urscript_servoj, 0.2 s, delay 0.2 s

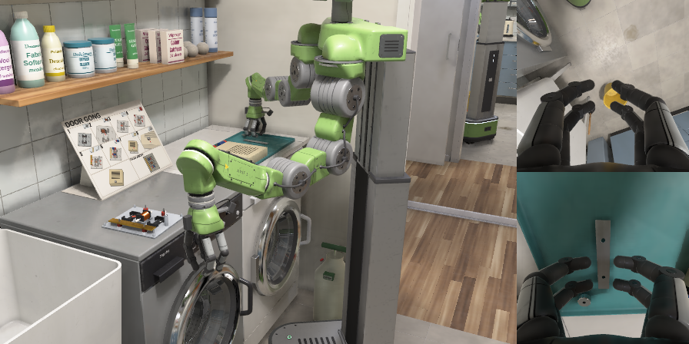R joints 78 54 19 18 144 111 11, 213 -798 882, 0 0 -100, 57 82 0, 28, tips 18 -22 130, 18 22 131, -18 22 131, -18 -22 130. L joints 38 10 60 49 69 -164 -23, 450 512 950, -5 7 -100, -55 83 8, 24, tips 18 20 147, 18 -20 146, -18 -20 146, -18 20 146. Torso joints 693. Base. Camera 443 1611 1573, -10 -94 -34, -99 10 0
servoj([1.3568, 0.9439, 0.3314, 0.3111, 2.5196, 1.9298, 0.1933]) # right
rq_move(198) # right
set_thumb([0.018, -0.022, 0.130]) # right
set_index([0.018, 0.022, 0.131]) # right
set_middle([-0.018, 0.022, 0.131]) # right
set_ring([-0.018, -0.022, 0.130]) # right
servoj([0.6671, 0.1678, 1.0416, 0.8566, 1.2048, -2.8586, -0.3999]) # left
rq_move(207) # left
set_thumb([0.018, 0.020, 0.147]) # left
set_index([0.018, -0.020, 0.146]) # left
set_middle([-0.018, -0.020, 0.146]) # left
set_ring([-0.018, 0.020, 0.146]) # left
set_torso([0.693])
set_base([0.000, 0.000, 0.0000])

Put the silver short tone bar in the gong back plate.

servoj([1.3563, 0.9223, 0.3574, 0.3161, 2.5125, 1.9436, 0.1867]) # right
rq_move(199) # right
rq_move(208) # left
set_index([0.018, -0.020, 0.147]) # left
set_middle([-0.018, -0.020, 0.147]) # left
set_ring([-0.018, 0.020, 0.147]) # left
set_base([0.000, 0.000, 0.0001])
